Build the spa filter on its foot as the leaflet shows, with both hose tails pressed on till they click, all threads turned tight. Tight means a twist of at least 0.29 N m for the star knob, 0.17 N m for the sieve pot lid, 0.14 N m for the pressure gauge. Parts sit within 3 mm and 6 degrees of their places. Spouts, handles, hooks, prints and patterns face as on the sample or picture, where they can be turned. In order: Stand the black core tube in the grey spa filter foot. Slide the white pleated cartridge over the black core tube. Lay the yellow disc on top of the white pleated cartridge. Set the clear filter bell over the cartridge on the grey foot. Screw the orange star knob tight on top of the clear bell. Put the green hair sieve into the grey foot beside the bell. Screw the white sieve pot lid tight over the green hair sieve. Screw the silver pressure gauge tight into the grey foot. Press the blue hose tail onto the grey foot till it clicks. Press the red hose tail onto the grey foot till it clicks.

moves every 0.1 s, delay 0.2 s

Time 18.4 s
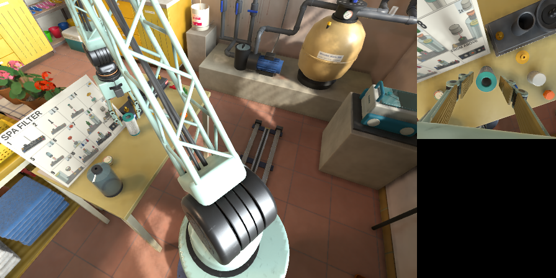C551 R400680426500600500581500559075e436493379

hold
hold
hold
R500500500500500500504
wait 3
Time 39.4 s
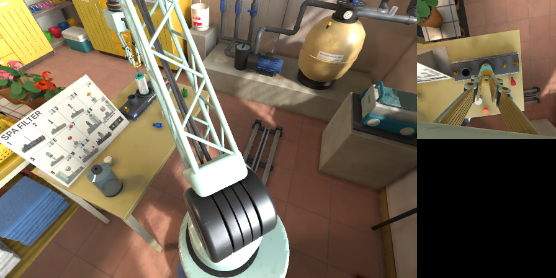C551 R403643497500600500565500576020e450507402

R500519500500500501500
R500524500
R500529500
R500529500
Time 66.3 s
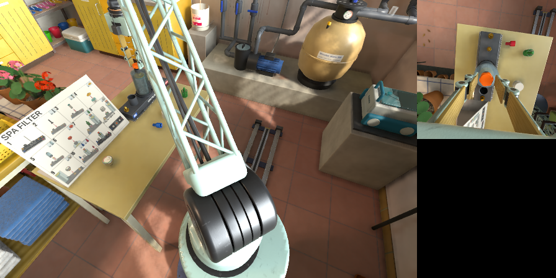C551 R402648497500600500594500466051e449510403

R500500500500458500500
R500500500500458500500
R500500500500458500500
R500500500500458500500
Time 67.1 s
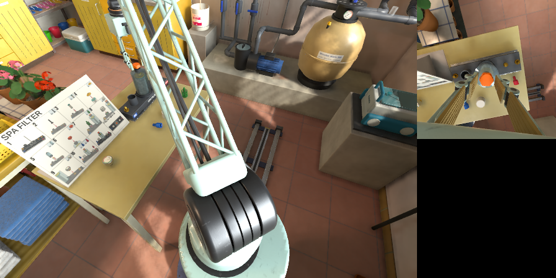C551 R403648497500600500565500576051e449510403

R500500500500458500500
R500500500500458500500
R500500500500458500500
R500500500500458500500
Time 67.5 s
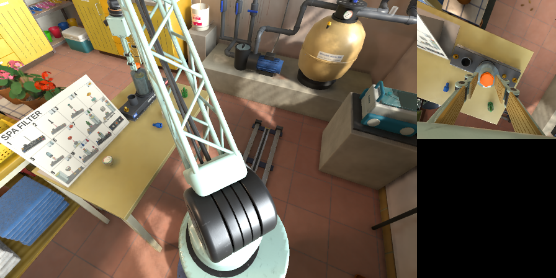C551 R402648497500600500509500600051e449509403

R500500500500458500500
R500500500500458500500
R500501500500458500500
R500500500500458500500
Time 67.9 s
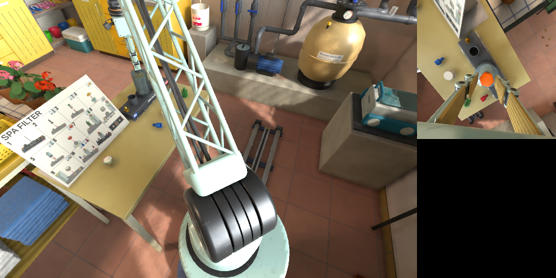C551 R402648497500600500451500587051e449510403

R500499500500458500500
R500500500500457500500
R500500500500458500500
R500500500500458500500
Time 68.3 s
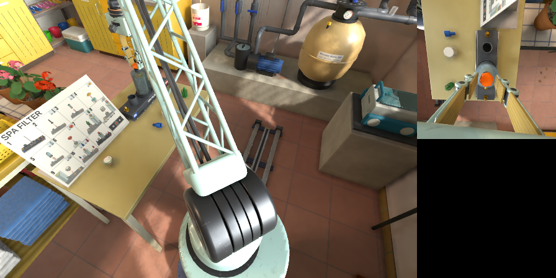C551 R402648497500600500410500544051e449510403

R500500500500458500500
R500500500500460500500
R500500500500475500500
R500500500500490500500
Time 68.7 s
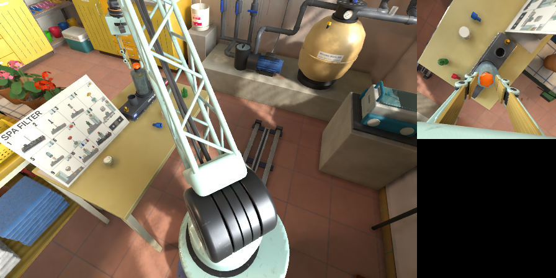C551 R402648497500600500401500485051e449510403

hold
hold
R500501500500501500482
R500501500500502500500
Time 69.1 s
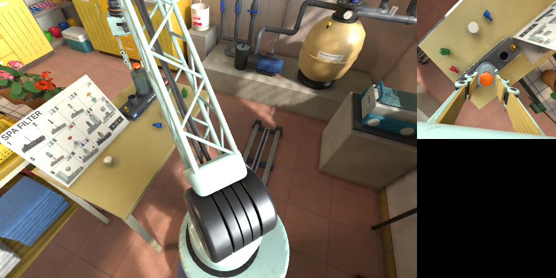C551 R402648497500600500405500469051e449510403

R500500500500503500500
R500500500500507500500
R500500500500520500500
R500500500500533500500
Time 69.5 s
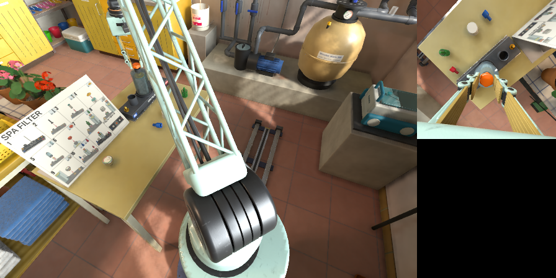C551 R402648497500600500404500472041e449510403

R500500500500541500500
R500500500500543500490
R500500500500542500500
R500500500500542500500
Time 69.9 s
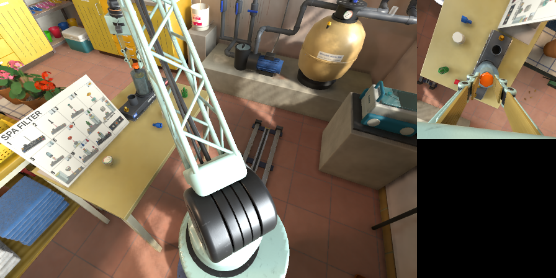C551 R402648497500600500402500519041e449510403

R500500500500542500500
R500500500500542500500
R500500500500542500500
R500500500500543500500
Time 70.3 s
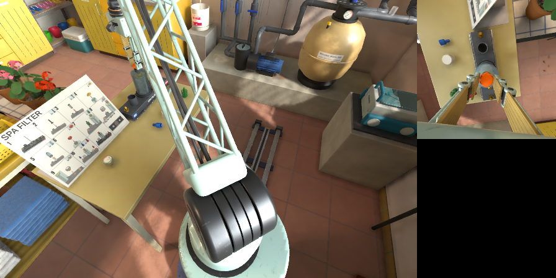C551 R402648497500600500430500571040e449510403

R500500500500543500500
R500500500500542500500
R501500499500542500500
R501500499500542500500
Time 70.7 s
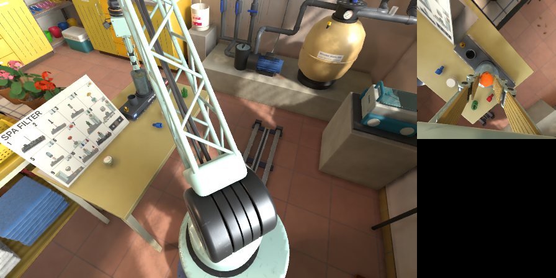C551 R402648497500600500484500599040e449510403

R501500499500542500500
R500500499500542500500
R500500499500542500500
R500500499500542500500
